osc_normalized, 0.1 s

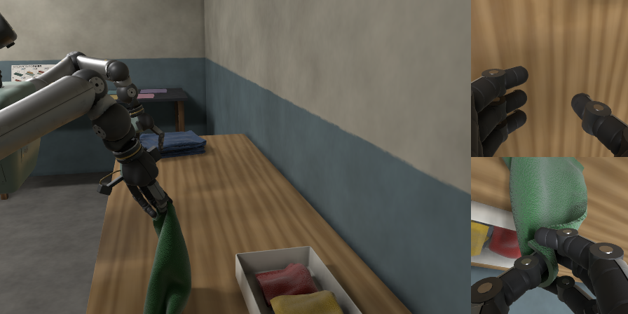R 486 -358 276, 37 21 -91, -49 87 1, 0, tips 0 -7 145, 23 -3 144, 0 11 149, -23 -6 143. L 476 329 219, 34 3 -94, 94 -12 33, 40, tips 0 29 145, 23 -28 147, 0 -28 147, -23 -29 147. Base. Camera 482 -1301 674, 18 94 -29, 98 -19 0

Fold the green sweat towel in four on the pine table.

[0.024, 0.033, 0.082, -0.031, -0.003, -0.006, 1.00, 0.000, 0.000, 0.000, 0.000, 0.000, 0.000, 0.000, 0.000, 0.000, 0.000, 0.000, 0.000, 0.005, -0.002, 0.008, 0.024, -0.011, -0.063, 0.36, 0.000, 0.000, 0.000, 0.000, 0.000, 0.000, 0.000, 0.000, 0.000, 0.000, 0.000, 0.000, 0.000, 0.000, 0.000]
